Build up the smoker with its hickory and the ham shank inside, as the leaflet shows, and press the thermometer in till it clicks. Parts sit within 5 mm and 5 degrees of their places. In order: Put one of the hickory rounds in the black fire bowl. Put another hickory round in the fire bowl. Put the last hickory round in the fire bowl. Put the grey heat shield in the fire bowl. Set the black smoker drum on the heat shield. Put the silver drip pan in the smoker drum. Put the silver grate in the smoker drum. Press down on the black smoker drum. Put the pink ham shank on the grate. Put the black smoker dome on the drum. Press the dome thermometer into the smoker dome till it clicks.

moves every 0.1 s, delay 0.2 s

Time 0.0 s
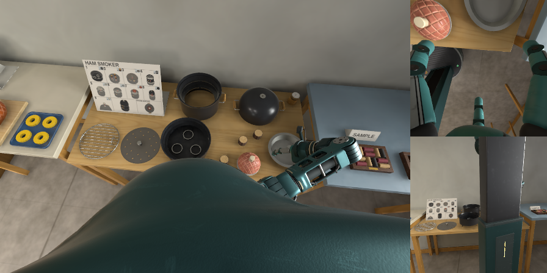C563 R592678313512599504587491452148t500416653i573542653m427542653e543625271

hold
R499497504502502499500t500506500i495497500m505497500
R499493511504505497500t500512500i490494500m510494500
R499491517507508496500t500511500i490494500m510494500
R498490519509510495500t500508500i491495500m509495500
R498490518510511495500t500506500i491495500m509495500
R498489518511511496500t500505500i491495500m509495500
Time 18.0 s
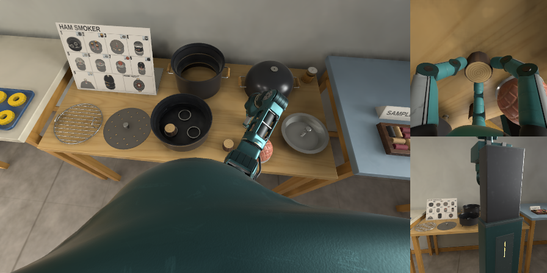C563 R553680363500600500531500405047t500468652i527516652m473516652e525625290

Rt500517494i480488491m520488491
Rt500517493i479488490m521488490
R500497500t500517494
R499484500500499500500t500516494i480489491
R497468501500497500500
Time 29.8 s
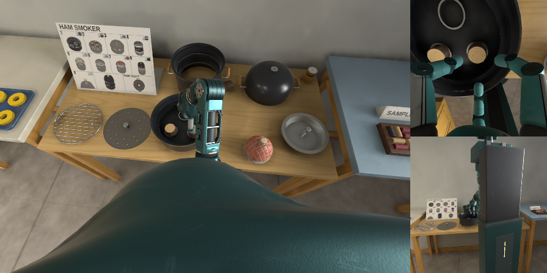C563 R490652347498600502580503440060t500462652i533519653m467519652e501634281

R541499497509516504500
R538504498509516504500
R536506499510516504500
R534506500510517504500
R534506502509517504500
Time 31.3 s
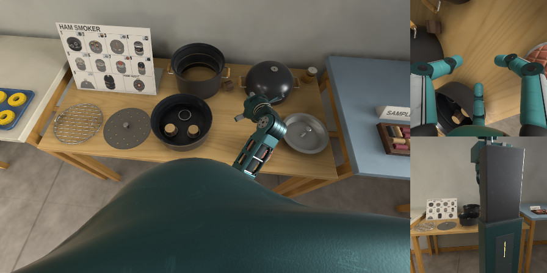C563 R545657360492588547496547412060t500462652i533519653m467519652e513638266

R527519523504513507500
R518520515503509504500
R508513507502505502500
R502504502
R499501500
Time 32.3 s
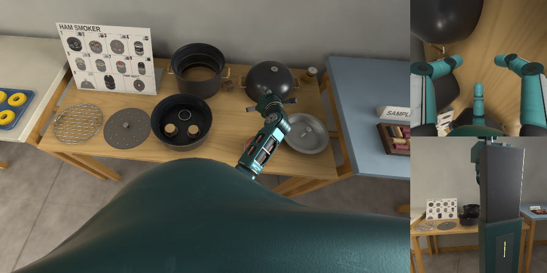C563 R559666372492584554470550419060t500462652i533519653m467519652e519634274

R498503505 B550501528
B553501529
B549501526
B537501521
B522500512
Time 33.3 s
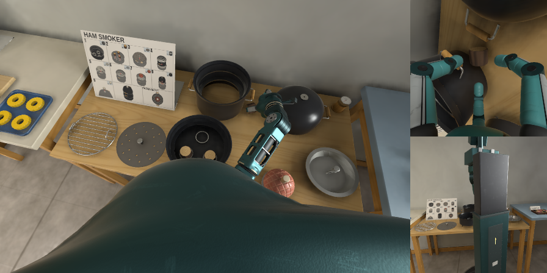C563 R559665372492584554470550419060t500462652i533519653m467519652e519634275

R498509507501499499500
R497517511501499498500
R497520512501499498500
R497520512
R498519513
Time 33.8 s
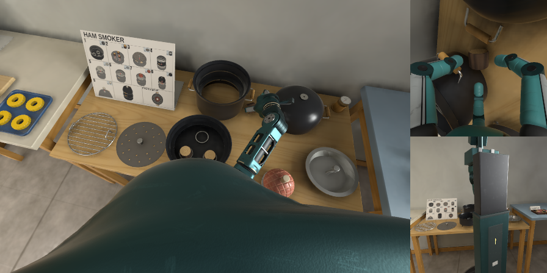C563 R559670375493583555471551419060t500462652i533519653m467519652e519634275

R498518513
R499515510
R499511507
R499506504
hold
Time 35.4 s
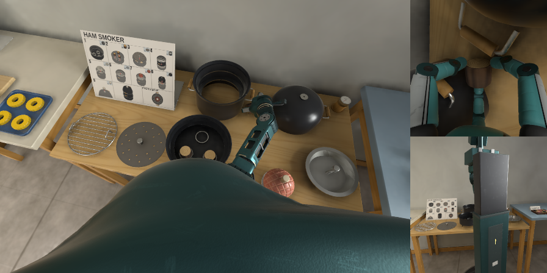C563 R558681382493583555472551419045t500469652i527515652m472516652e521631281

R501495493
R502491485
R503487476
R503485470
R502486464497498503500
R501489462494497506500
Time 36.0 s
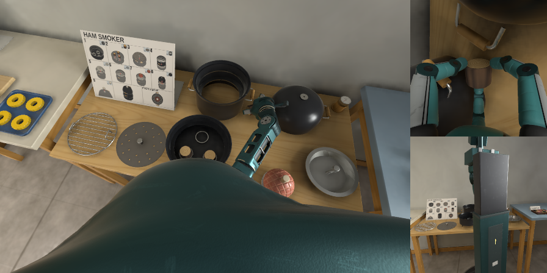C563 R559677375494583555472552419044t500470652i526515652m473516652e518635273

R499494467491496509500
R497498473488495512500
R495500477487495513500
R495501479486495512500
R495501480486495512500
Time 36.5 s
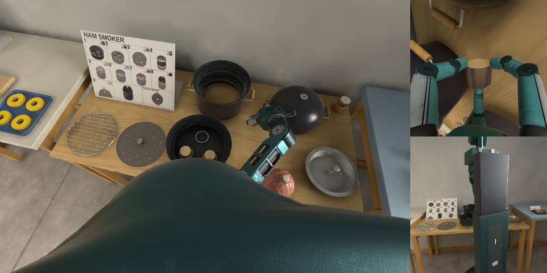C563 R558673359481587545471539412044t500470652i526515652m473516652e519636269

R495501479486495513500
R495502479487495513500
R494502480487495512500
R494502479487495512500
R495502479487495512500
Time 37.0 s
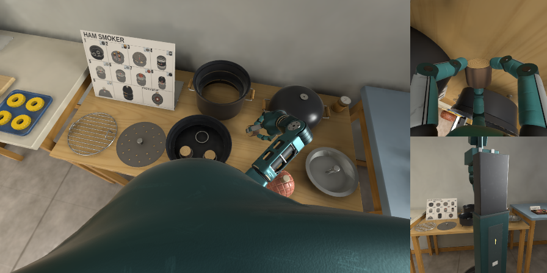C563 R554674346456588518475507404044t500470652i526515652m473516652e528631274

R495502480487495512500
R494502480487495512500
R494502479487495512500
R495503480487495512500
R495509482488495511500
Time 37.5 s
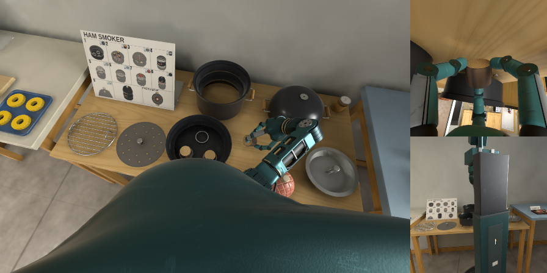C563 R551675335439579496483482403044t500470652i526515652m473516652e533628277

R496514485490496509500
R497516491494497505500
R499514497498499502500
R500509499
hold
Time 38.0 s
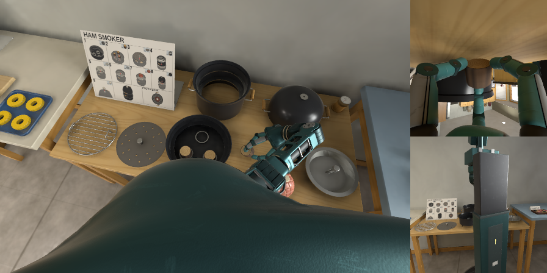C563 R548680326427564477496462408044t500470652i526515652m473516652e540622281

hold
hold
Rt500511496i485492494m516491493
R500499500t500504499i495497499m506497499
R500498500t500499500i501500500m499500500
R499498500t500499500
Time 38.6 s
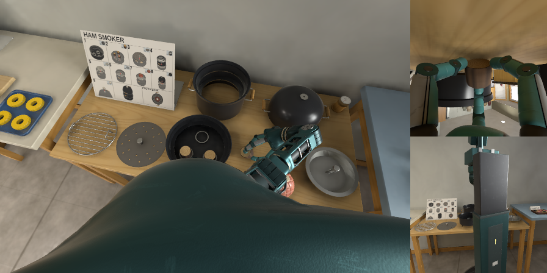C563 R548682326427564477496462408044t500470652i526515652m473516652e541622282

R499498500t500498500i501501500m499501500
Rt500498500i502501500m498501500
Rt500495500i505503500m495503500
Rt500491500i509505500m492505500
Rt500492500
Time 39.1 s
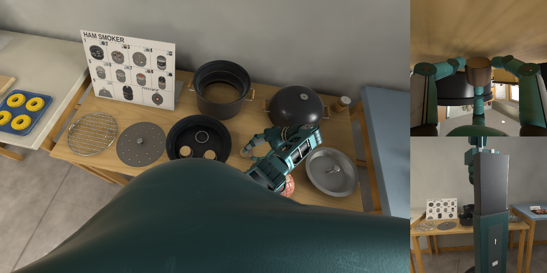C563 R548681326427564477496462408053t500465652i530517652m469518652e540622282

Rt500495500
hold
Rt500499500i501501500
R500500500500500499500
R500498500502498495500
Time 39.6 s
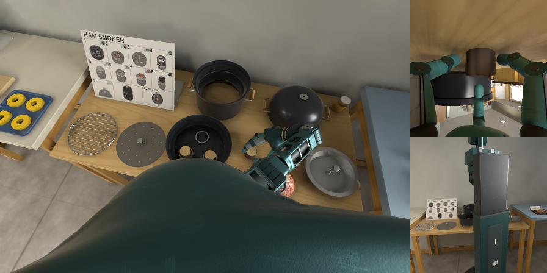C563 R548681326427564477496462408069t500458652i537521652m463521652e540622282

R500497500505496490500
R499496499506495487500
R498496499507495486500
R498496499507495485500
R499496499507495485500
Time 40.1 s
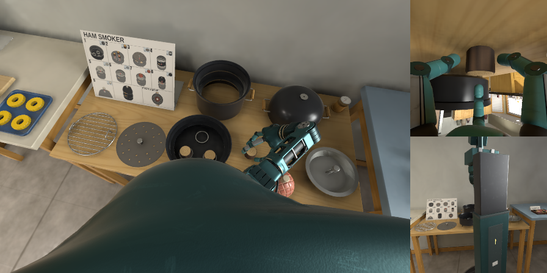C563 R549680326439576478496469405069t500457652i537522652m463522652e535626279

R499496500507495486500
R499497500507495486500
R499498499507495485500
R499499499507495485500
R499499499507495486500
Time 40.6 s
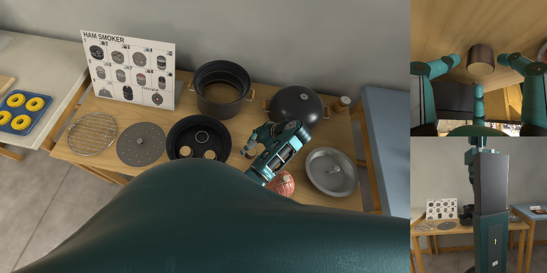C563 R549679326464592485498483401069t500457652i537522652m463522652e524633272

R499500499506495486500
R500501499506495487500
R500501499506495488500
R499501499505496489500
R499502499504497491500
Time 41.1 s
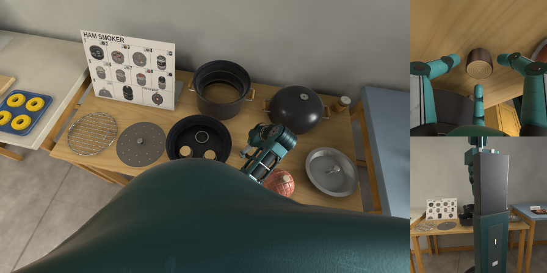C563 R549679326489599495504495400069t500457652i537522652m463522652e515638264

R500501500503498495500
hold
R500500500500500500500
hold
Rt500502500i498499500m502499500
R500501500t500508500i493496500m507496500
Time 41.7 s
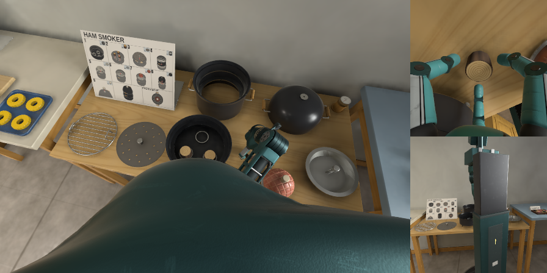C563 R550679326500600500508500400069t500457652i537522652m463522652e510639260

R500502499t500511500i490494500m510494500
R500502499t500511500i490494500m510494500
R500502499t500501500i499500500m501499500
R500502500t500505499i494496498m507496498
R500502500t500511497i486492495m514492495
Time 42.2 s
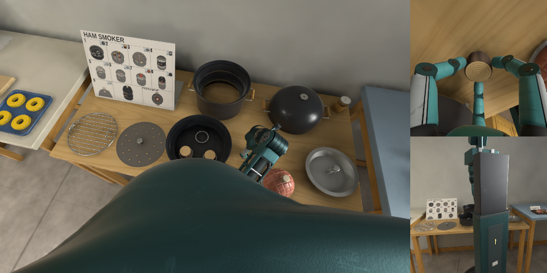C563 R550680325500600500508500400047t500469652i528516652m472516653e509640259

Rt500517494i479488491m521488491
hold
hold
R499484500500498500500
R499466500500496500500
R498452503500493500500
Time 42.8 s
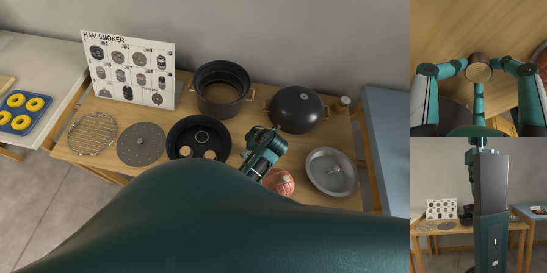C563 R549680325500600500508500400042t500471652i525515651m474515652e509640259

R494446506500489500500
R488446513500486500500
R482451520499485500500
R473464529499483500500
R464477535499482501500
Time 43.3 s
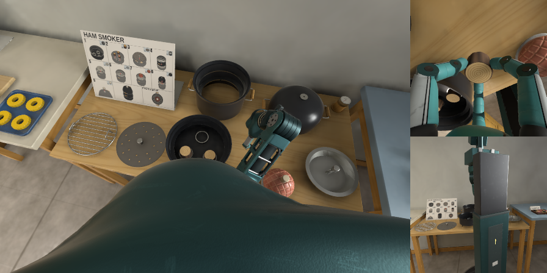C563 R546655329501600501526501403042t500471652i525515651m474515652e516637268

R456487533500483501500
R451491527500483501500
R446493515500483500500
R444494505501484500500
R443496496501485501500
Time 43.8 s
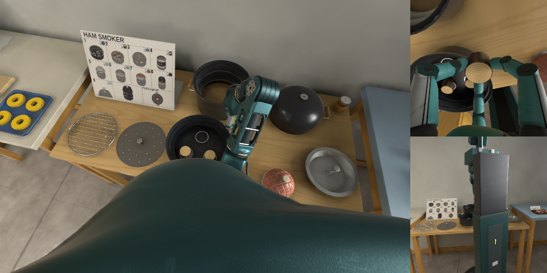C563 R525645344500600499554499416042t500471652i525515651m474515652e515631283

R447501491500487501500
R460509491500490501500
R475515495500494501500
R488512498500497501500
hold
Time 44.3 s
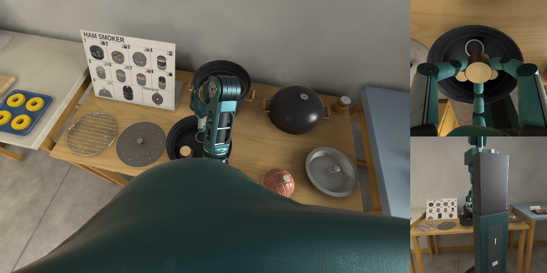C563 R499646342500600500572500431042t500471652i525515651m474515652e505633282

hold
hold
R501512501
R501525501
R500533500
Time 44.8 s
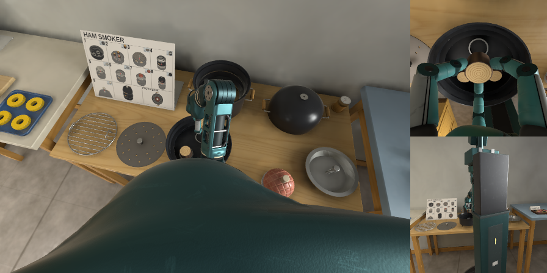C563 R497649341500600500573500432042t500471652i525515651m474515652e503634280

R500533500
R500531500
R500528500
R500521500
R500515499
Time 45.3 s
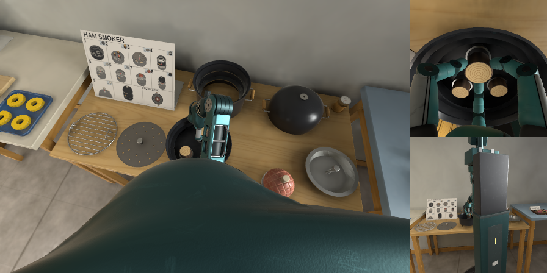C563 R497665342500600500573500432042t500471652i525515651m474515652e502637272

R500511500
R500511500
R500507500
hold
hold
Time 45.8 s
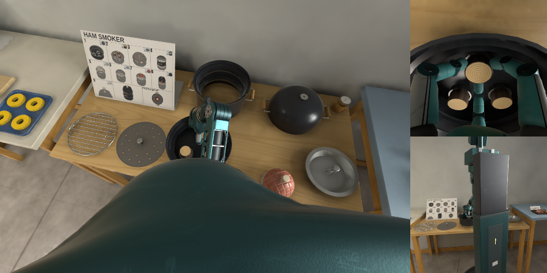C563 R497673342500600500573500432042t500471652i525515651m474515652e502638268

R500500500t500511496i486493495m515491494
Rt500504499i495497499m505497499
R500499500t500499500i501500500m499500500
Rt500499500
Rt500498500i501501500m499501500
Rt500498500i502501500m498501500
Rt500497500i503502500m497502500
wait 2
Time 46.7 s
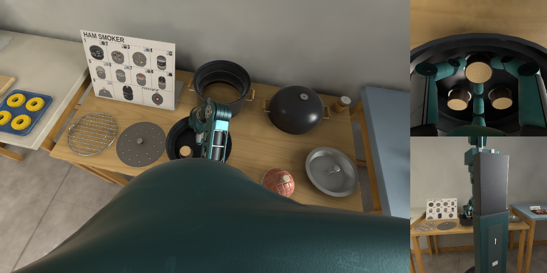C563 R497672342500600500573500432048t500468652i528516652m472516652e502638268

R500488500t500502500i499500501m502499500
R500476500t500504500i497499501m504498500
R500470500
R500469500t500504500i496498500m504498500
R497468500500499500500t500504500i496498500m504498500
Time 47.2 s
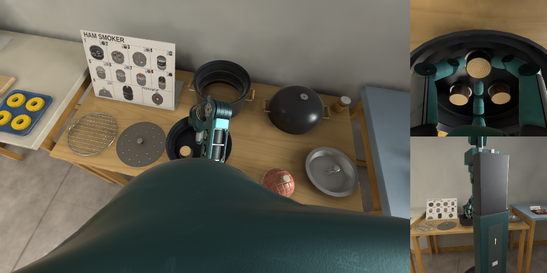C563 R497666341500600500573500432047t500469652i527516653m472516652e502638271

R492468500502497500500t500501500i497498499m502499499
R475474499505494500500t500506498i490494496m509495497
R459480497508491501500t500501500i498499499m502499500
R450489495511488502500t500506498i493496497m507496497
R450496496513487503500t500498501i504502502m497502501
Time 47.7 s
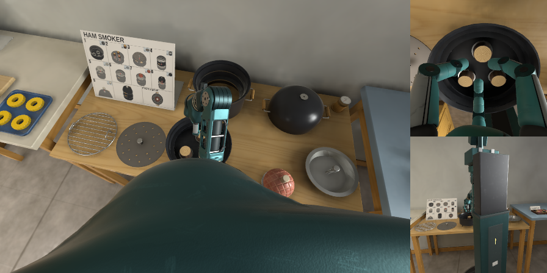C563 R490651341500600506577504437031t500475651i519511650m479512651e500636275

R451501496513486503500m497502502
R450503497512485504500t500497502
R448505497509484504500
R446507497505484503500
R445510497502484501500
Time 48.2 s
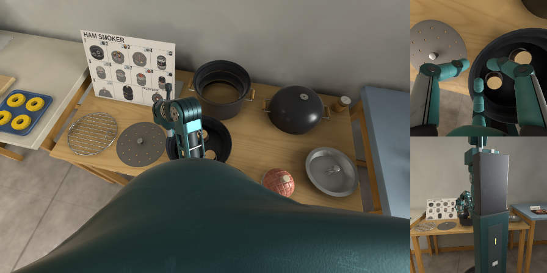C563 R463649340491596526590519461036t500473652i522513652m477513652e494639267

R445514498500484500500
R448521498499485499500
R454527499499487499500
R469529499499491500500
R484527499500494500500
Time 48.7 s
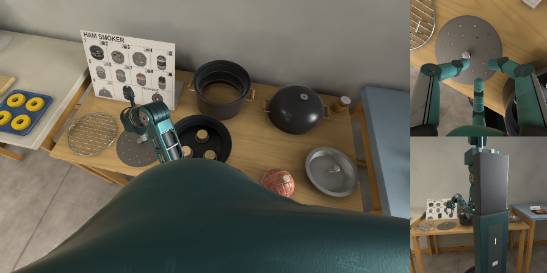C563 R435657338484596524597519487036t500473653i523513652m477513653e487637270

R495517499
hold
hold
hold
hold
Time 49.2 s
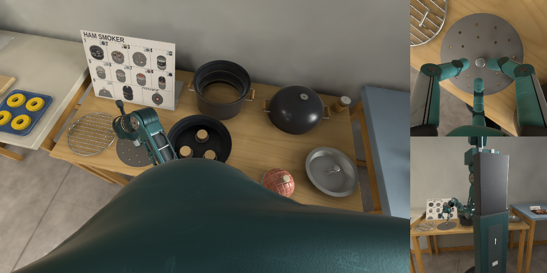C563 R429666338483596523598519494036t500473653i523513652m477513653e486637269

R501512501500500501500
R501524502501500501500
R501530501
R500528500
R500524500
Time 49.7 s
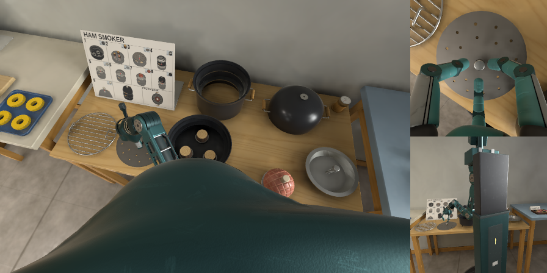C563 R429673338482596523598520495036t500473653i523513652m477513653e487638268

R500518500
R500509500
R500503500
R500500500
hold
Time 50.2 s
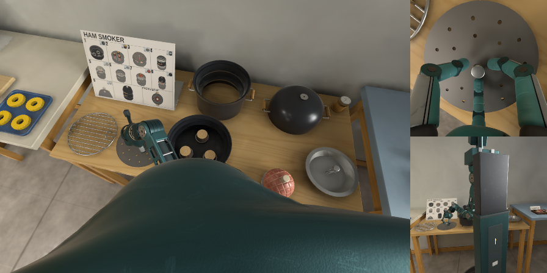C563 R429682338482595524598520495036t500473653i523513652m477513653e488638266

Rt500503500i498499500m503498500
R500500500t500509500i493496500m508496500
R500501500t500504500i498499500m503498500
R500502500t500507497i492495497m509495496
Rt500513493i483490491m517490490
Rt500518491i478487487m523487486
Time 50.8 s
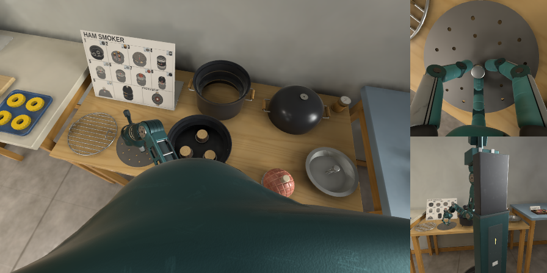C563 R429682338482595524598520495024t500480652i518510652m482510652e488638266

Rt500513494i485491492m517490491
Ri486492492
hold
R500497500
R500483500500501500500
R501466501500502500500t500514494i485491491m518489490
R503450501500504500500t500516492i482490489m520488488
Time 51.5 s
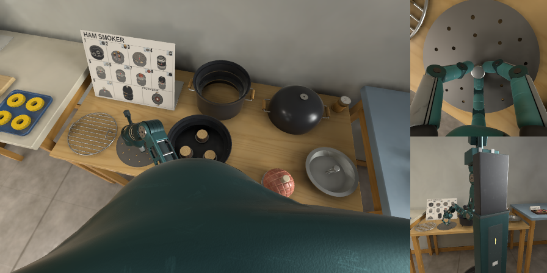C563 R429680338482596523598520494019t500482651i514508650m484509651e488638266

R507443501499505500500t500518491i480488487m522487486
R512442503499506500500t500519490i479487486m523486485
R519446505499507500500m523486485
R530456508499508499500m523486485
R541467510499509499500
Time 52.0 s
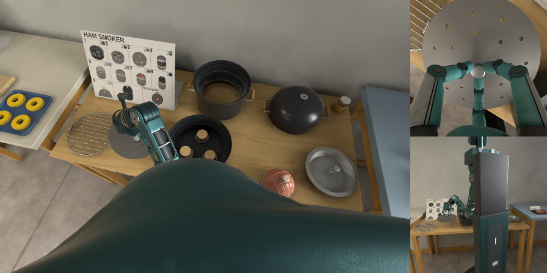C563 R434653339484596524597520485018t500482651i514508650m485509651e486636273

R550483509499509499500
R555496507499509500500
R557503499499508499500
R556504491499508499500
R554505483500508499500
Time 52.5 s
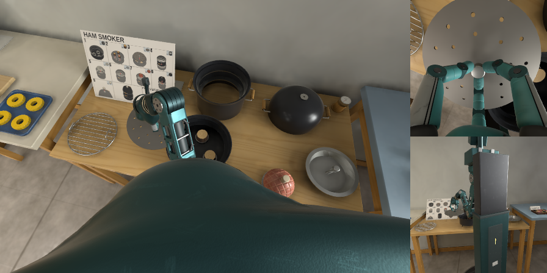C563 R459646343489596524593519470018t500482651i514508650m485509651e493636274

R553505478500508499500i479487486m522486485
R551504475499507499500
R548504474499506499500i479487486m522486485
R540503477499505499500i479487486m522486485
R529502481i479487486m522486485
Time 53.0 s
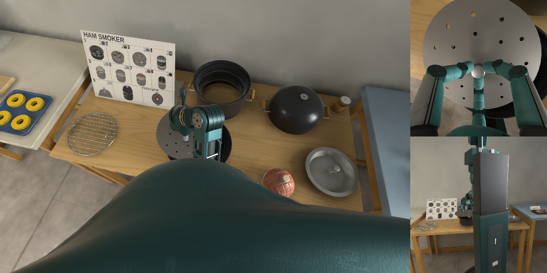C563 R484648334492596525589518458018t500482651i514508650m485509651e500639264

R515501490i479487486m522486485
Ri479487486m522486485
R500499500500501500500i479487486m522485485
R500499500500501500500i479487486m522485485
R500499499i479487486m522485485
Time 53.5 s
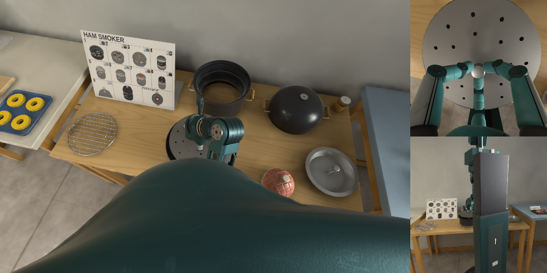C563 R495650327493597525588517455018t500482651i514508650m485509651e501640257

Ri479487486m522485485
Ri480487486m522485485
R500502499498501500500i480487486m522485485
R500507499496503501500i480487486m522485485
R500510499496503501500i480487486m522485485
R500510499i480487486m521485485
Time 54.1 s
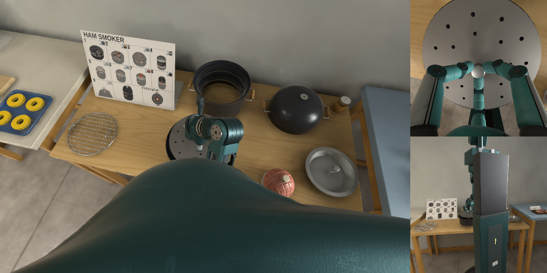C563 R495651327494597523587517453018t500482651i514508650m485509651e501641257

R500508499499501500500i480486486m521485485
R500508499i480486486m521485485
R500510500i480486486m521485485
R500515500i480486486m521485485
R500516500i480486486m521485485
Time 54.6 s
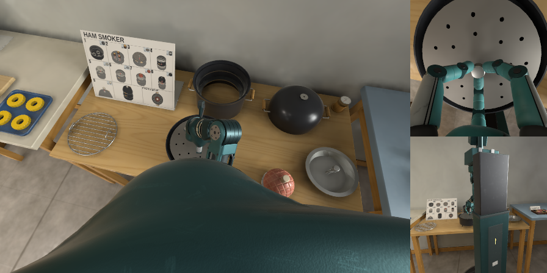C563 R495656327494598520585516450018t500482651i514508650m485509651e501641254

R500514499i480486486m521485485
R500508499i480486486m521485485
R500503499i480486486m521485485
Ri480486486m521485485
Ri480486486m521485485
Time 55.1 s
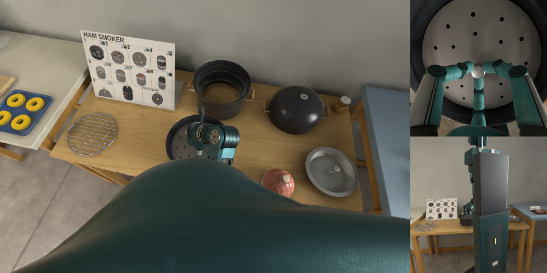C563 R495663327494598520585516450018t500482651i514508650m485509651e500641250

Ri480486486m521484485
R500501500t500510496i489493494m511492494
Rt500501500i499500500m501500500
R500500500t500499500i501500500m499500500
R500500500t500499500i501501500m499501500
Rt500498499i501501499m499501499
R500499500t500498500i502501500m498501500
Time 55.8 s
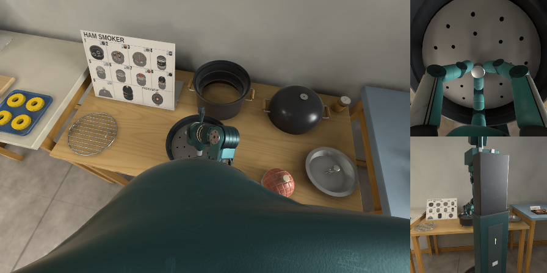C563 R495663327494598520585516450021t500480652i516509651m484510652e500641250

Rt500495500i505503501m495503500
Ri505503502m495503501
Rt500496501i505503502
R500494500t500495501i506503501m495503501
R500484500t500490500i509505500m491505500
